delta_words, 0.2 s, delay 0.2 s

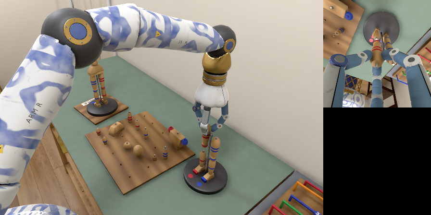R 129 427 522, -2 100 -4, 58 -2 -81, 18, tips 0 -18 145, 14 8 146, -15 8 146. Base. Camera 624, 0 56 83, 100 1 0

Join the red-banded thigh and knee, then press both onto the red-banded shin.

R left 1 down 15 away 1 close 15t500520489i475486483m526486482 B500500500
